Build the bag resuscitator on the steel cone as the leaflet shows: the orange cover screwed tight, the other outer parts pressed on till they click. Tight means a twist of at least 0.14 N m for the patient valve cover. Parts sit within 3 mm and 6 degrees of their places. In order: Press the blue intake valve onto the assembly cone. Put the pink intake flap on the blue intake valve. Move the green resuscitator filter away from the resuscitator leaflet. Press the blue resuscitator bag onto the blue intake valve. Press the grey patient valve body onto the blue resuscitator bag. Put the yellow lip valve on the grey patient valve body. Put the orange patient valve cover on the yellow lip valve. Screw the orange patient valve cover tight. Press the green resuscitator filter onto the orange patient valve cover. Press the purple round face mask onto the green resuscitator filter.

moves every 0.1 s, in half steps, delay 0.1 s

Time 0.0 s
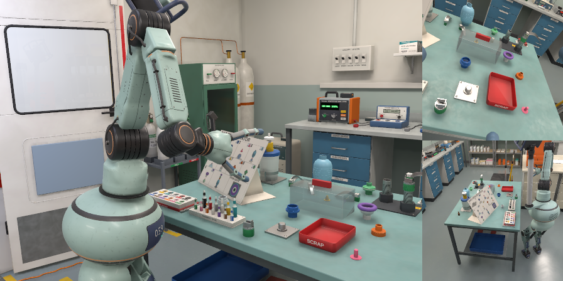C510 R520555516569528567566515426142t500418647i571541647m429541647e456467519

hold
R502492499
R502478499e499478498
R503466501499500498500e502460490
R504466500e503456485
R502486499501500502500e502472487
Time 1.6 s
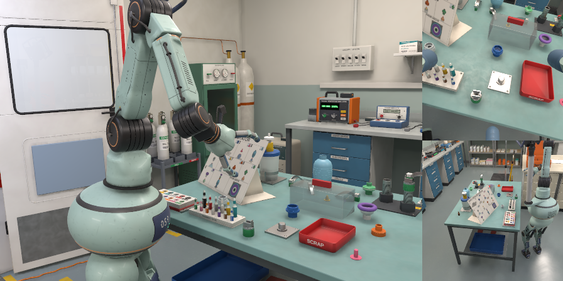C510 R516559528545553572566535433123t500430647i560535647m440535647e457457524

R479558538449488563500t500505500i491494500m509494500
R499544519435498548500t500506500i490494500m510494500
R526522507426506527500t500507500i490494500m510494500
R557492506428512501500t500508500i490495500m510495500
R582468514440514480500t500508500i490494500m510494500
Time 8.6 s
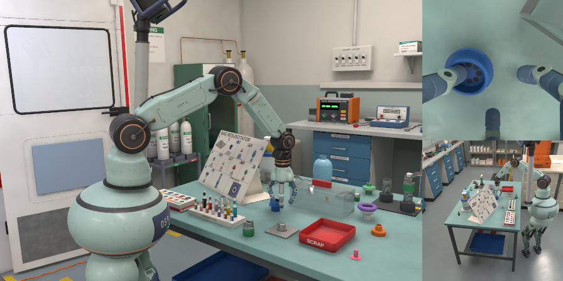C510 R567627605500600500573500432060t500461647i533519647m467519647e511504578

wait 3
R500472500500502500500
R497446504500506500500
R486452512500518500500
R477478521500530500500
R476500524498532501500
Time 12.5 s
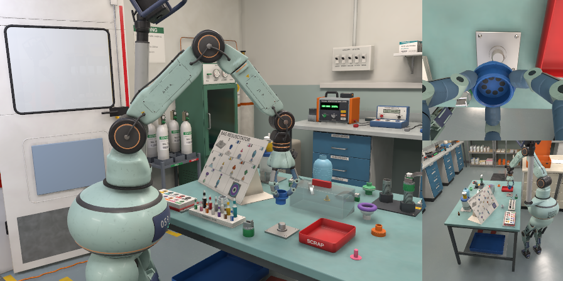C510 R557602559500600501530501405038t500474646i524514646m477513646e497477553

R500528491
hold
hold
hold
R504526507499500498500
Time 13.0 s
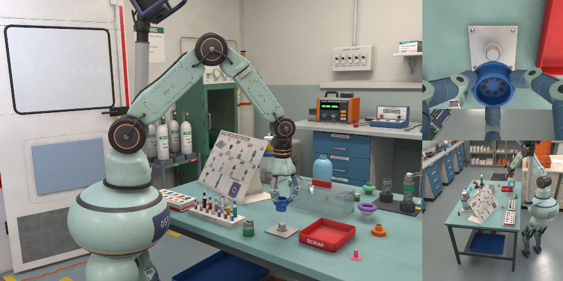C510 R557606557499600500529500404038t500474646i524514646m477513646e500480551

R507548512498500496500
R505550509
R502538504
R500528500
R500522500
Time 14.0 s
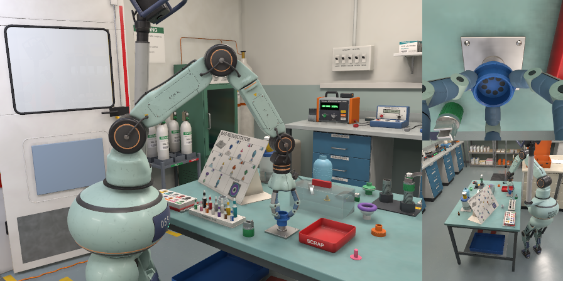C510 R558620559501600499529499404038t500474646i524514646m477513646e507488553

hold
R500502500
R500512500
R500524500
R500528500
R500528500
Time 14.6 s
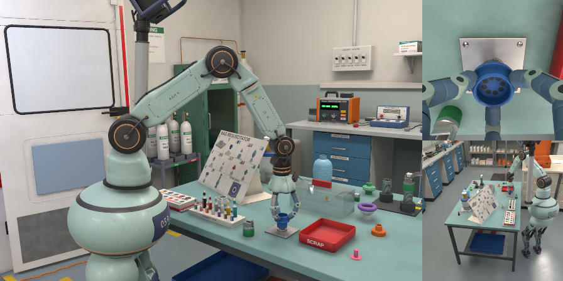C510 R558623558501600499529499404038t500474646i524514646m477513645e508489553

R498530501
R498534501
R498528501
hold
hold
R498516501
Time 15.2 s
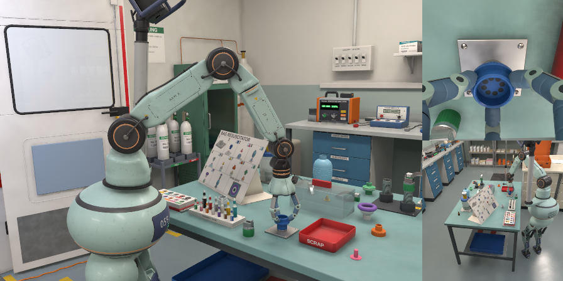C510 R558624558502600499529499404038t500474646i524514645m477513644e509491553

R498506501
R500500500
R500496500
R500494500
hold
R500496500
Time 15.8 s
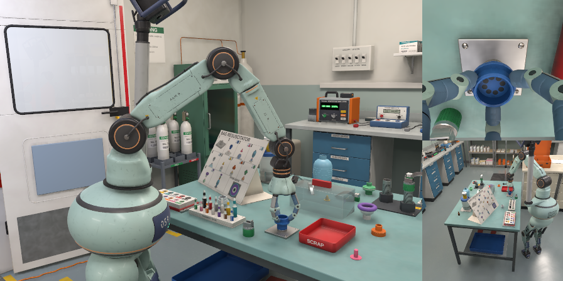C510 R558624559501600499529499404038t500474646i524514646m477514646e508490553

hold
Rt500512496i485491494m515491494
R500498500t500504498i495497498m505497498
R500500500t500499500i501500500m499501500
Rt500497500i503502500m497502500
Rt500496500i504502500m496503500
Rt500490500i508505500m492505500
Ri506503500
Rt500494500m495502500
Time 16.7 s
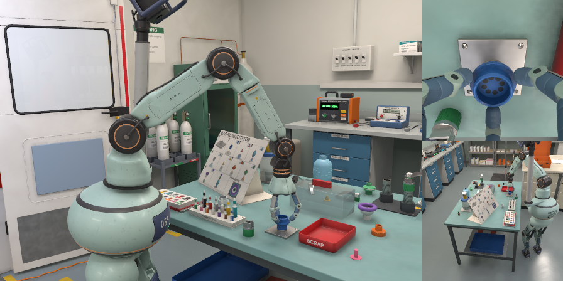C510 R558624559501600499529499404053t500465646i530518646m471517646e508490553

hold
hold
hold
R500472500500502500500t500507500i494497500m505497500
R504442495500504500500t500511500i490494500m510494500
R523432475499512498500t500511500i490494500
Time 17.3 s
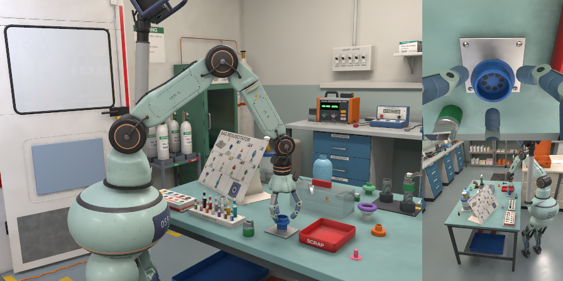C510 R559620558501600499528499404054t500465646i530518646m470517646e507489553

R542440451499522498500t500511500i490494500m510495500
R557458436502530499500t500503499i497498499m503499499
R562474433502534499500t500508497i490494496m509495496
R559486435501536497500t500501500i498499500m501499500
R553492438500536496500t500507498i492495497m508495497
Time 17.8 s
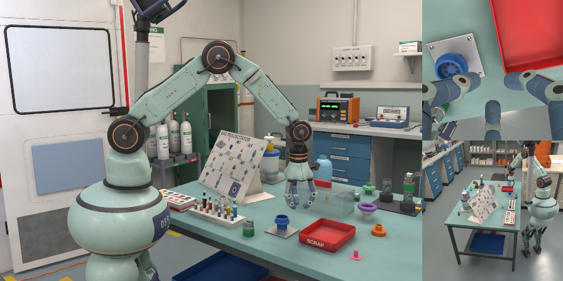C510 R571607544502600500504500400026t500478645i518510645m482511644e505486546

R553494441500534496500t500499502i502501502m499500502
R551496442501534497500t500502500i496498499m503498500
R549500443501536497500t500496502i503502502m496502502
R550502444503536496500t500499501i503502502m498501502
R552506444503534496500
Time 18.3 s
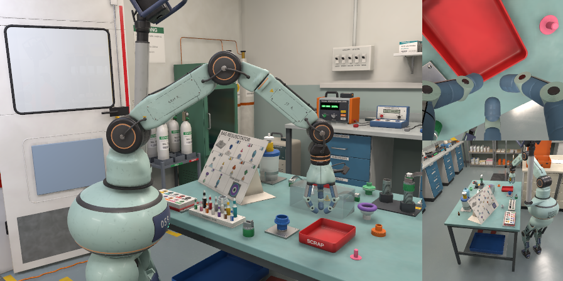C510 R586606528504600500471501404023t500479646i516509645m483510645e510495538

R553512441501534497500i502501501
R553520438501536497500
R554532440503534496500
R548552445503532496500
R537566458501528497500
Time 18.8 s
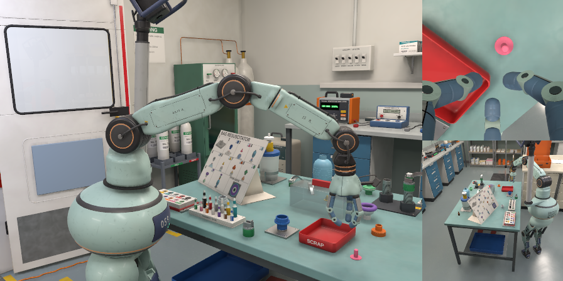C510 R600612513506600501442504419027t500479647i518511647m481511647e518512530

R521564475500520496500
R509552491500512496500
R504530498
hold
hold
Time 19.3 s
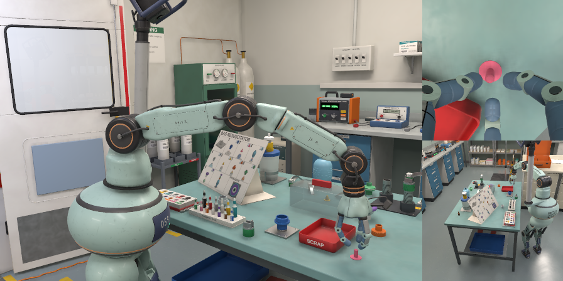C510 R604625508508600500432506427027t500479647i518511647m481511647e521528526

hold
R499512503t500503499i496498498m504498498
R500526504t500506498i492496497m508495497
R500532504t500505500i496498500m505497500
R502528504i498499501
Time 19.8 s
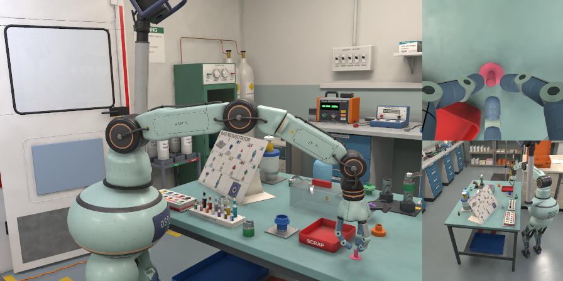C510 R604628509508600500432506427017t500483645i514508645m486508645e522530526

R502518504t500502501i499499501m502499501
Rt500504500i497498500m504498500
Rt500505500i496498500m504498500
Rt500505500i497498500m504498500
Rt500501500i500499500m501500500
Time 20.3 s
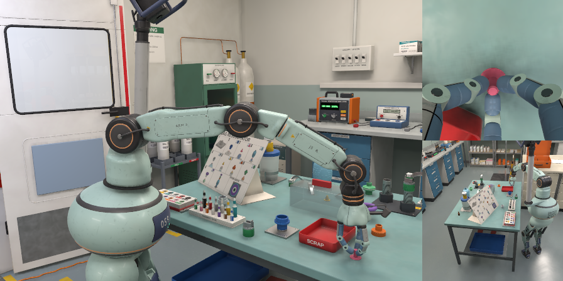C510 R604631509509600500432506427010t500487647i512507647m489506647e522533527

Rt500503498i495497497m505497497
R499496498t500507496i491494494m509494494
R495470496500498500500t500509494i488493492m512493492
R485444490500494500500t500509495i489493493m511493493
R455442483501488502500i489494494
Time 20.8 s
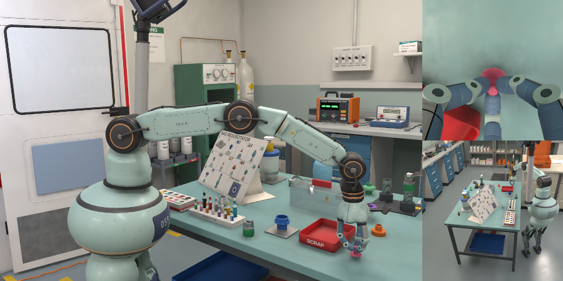C510 R604627508509600500433506426007t500488646i510506645m491505646e522530526

R423452482501482502500
R408458501499478503500
R407460526499474503500
R415462549501470502500
R425462564501466502500
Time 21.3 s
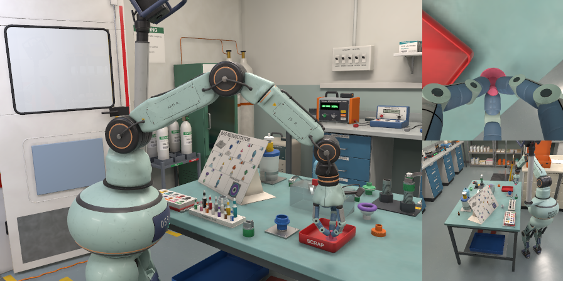C510 R583615509508600502448506415007t500488646i510506645m491505646e512502526

R434460576499466503500
R440462583499466503500
R449462588501466502500
R456464589503466501500
R463466594501468502500
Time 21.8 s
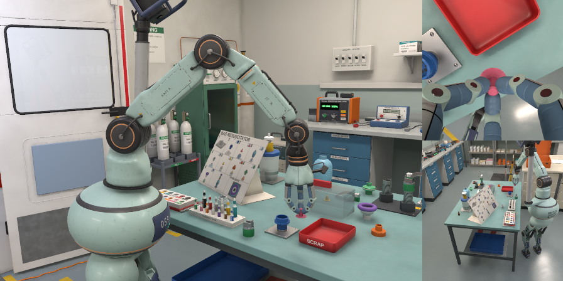C510 R566604530507600504478505403007t500488646i510506645m491505646e501483536

R470470597501472502500
R476482601501476502500
R481500593503480501500
R491522564503486501500
R497534533501492502500
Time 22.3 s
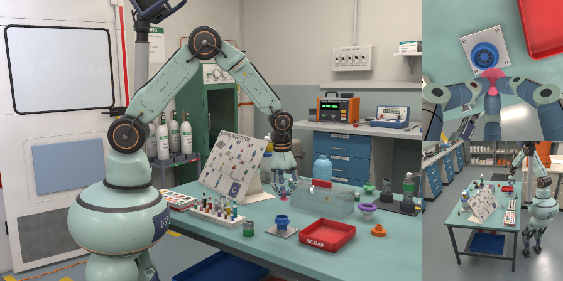C510 R559600556506600505500505400007t500488646i510506645m491505646e495475548

R500526513500496500500
R499510503
hold
hold
R501524502498500505500
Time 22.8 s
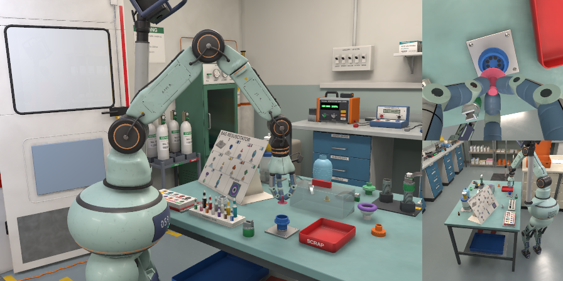C510 R558604558506600506503505400007t500488646i510506645m491505646e497477550

R501548502497500508500
R501552502
R500540500498500501500
R500524500
R500516500
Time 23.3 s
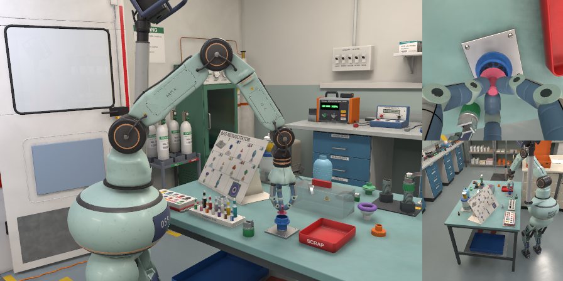C510 R558615558501600504503504400007t500488646i510506645m491505646e503484551

R500508500
hold
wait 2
R500502500i490493494
R500504500
R500508500
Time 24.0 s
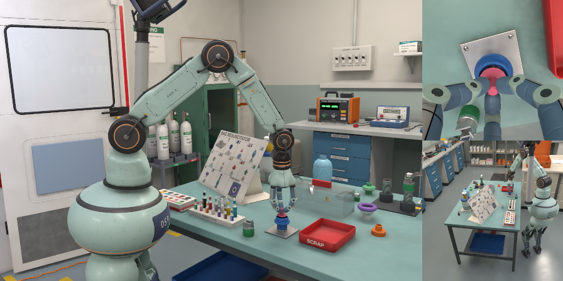C510 R558616558502600504503504400007t500488646i510506645m491505646e504485551

R500512500
R500516500
R500516500
R500510500
hold
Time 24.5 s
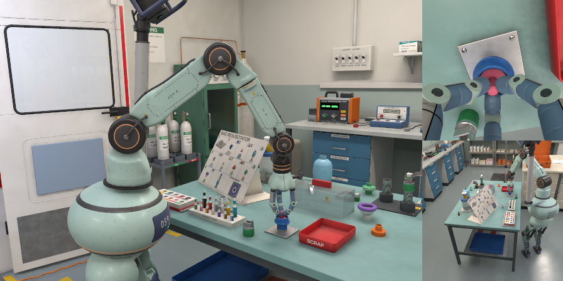C510 R558620558502600504503504400007t500488646i511506645m491505646e506487551

hold
Rt500506497i492495496m508495496
Rt500502499i497498499m503498499
Rt500499500i501501500m499501500
Rt500497500i503502500m497502500
R500498500t500495500i504502500m496502500
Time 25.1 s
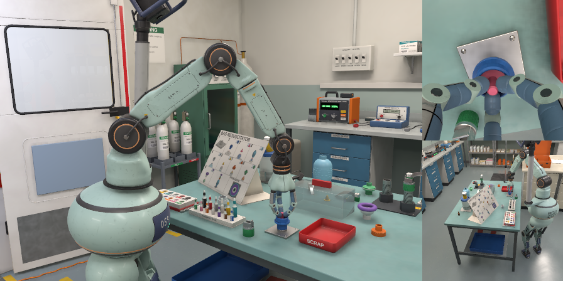C510 R558620558502600504503504400009t500487646i511506646m490505646e506487551

Rt500492500i507504500m492505500
Ri505503500m493504500
hold
Ri501501501
hold
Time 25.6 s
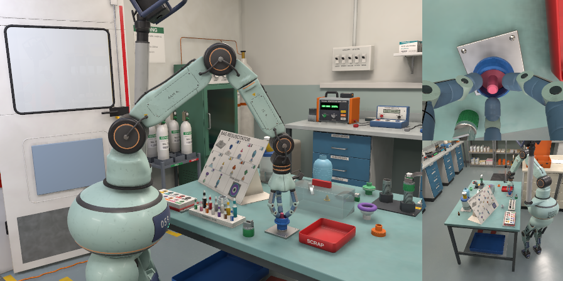C510 R558620558502600504503504400026t500479646i518510646m482510646e506487551

Rt500500501
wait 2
R501468502500498500500t500494500i506503500m495503501
R500434509502494499500t500482500i516509500m484509501
R502416533503484494500
R505416556506474490500
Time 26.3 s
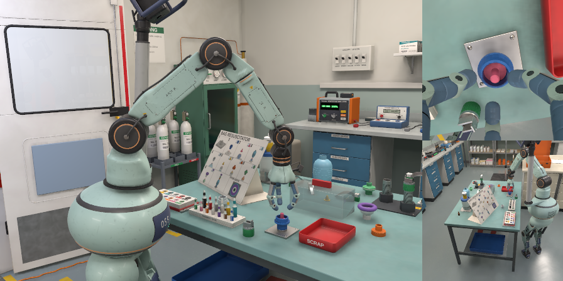C510 R558611560503600505506505400047t500468647i527515647m473515647e503483551

R505420574507466487500
R505428583507460483500
R508432588507452478500
R506436589507450478500
R505438592505446475500
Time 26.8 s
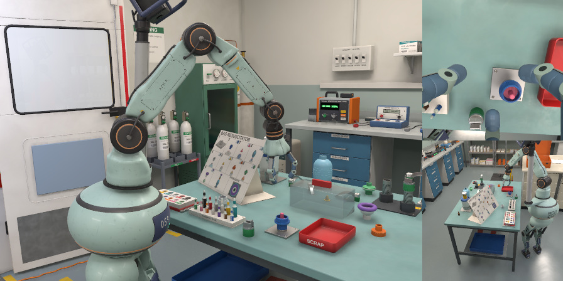C510 R560590582515598514543506410063t500461647i534520647m466520647e490471557

R506440594503444471500
R507444596501442468500
R507444596500442466500
R505446597499444464500
R505448597497446463500
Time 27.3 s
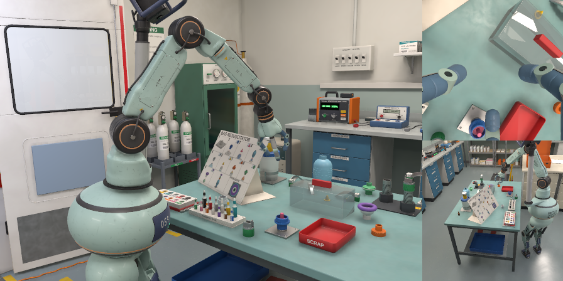C510 R562574608532591527582488444063t500461647i534520647m466520647e480465562

R506450598494448463500
R506452598491450462500
R507452600491454462500
R507452600490460464500
R507452603492464468500
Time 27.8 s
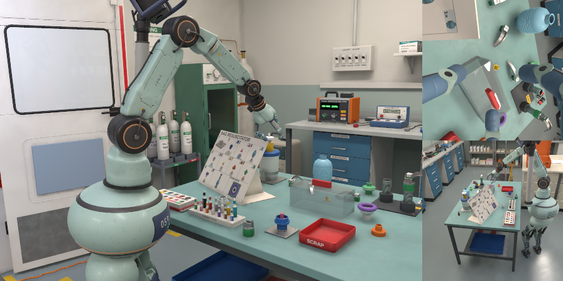C510 R564561635547580539588455488063t500461647i534520647m466520647e475463568

R506454601491468471500
R505458597491476475500
R506462585495482482500
R505476552499490489500
R502492517
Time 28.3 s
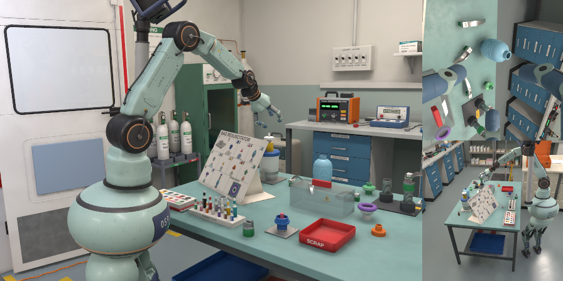C510 R566549660553572545576436511063t500461647i534520647m466520647e475466578

hold
hold
hold
B496500497
B489500491
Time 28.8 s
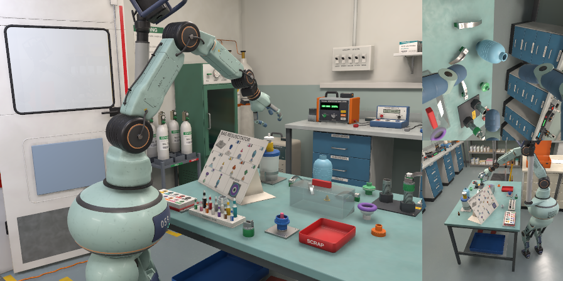C510 R566549660554571545576435511063t500461647i534520647m466520647e475466578

B481500483
B473501477
B466501471
B459502465
B453502459
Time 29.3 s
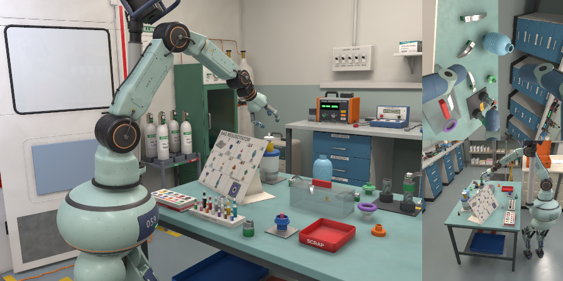C510 R562549653557571541576436505063t500461647i534520647m466520647e466466579

B447503454
B442503450
B437503447
B434504443
B432505441
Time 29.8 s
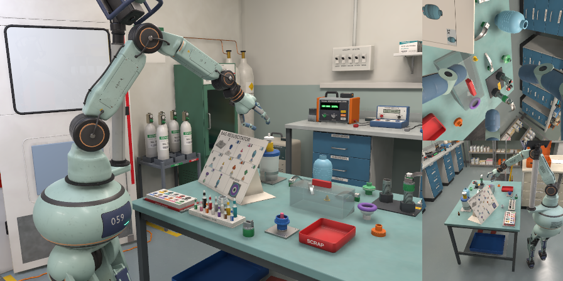C510 R549549637564571530576436491063t500461647i534520647m466520647e443466582

B430505440
B428505438
B428504438
B429504439
B431504440
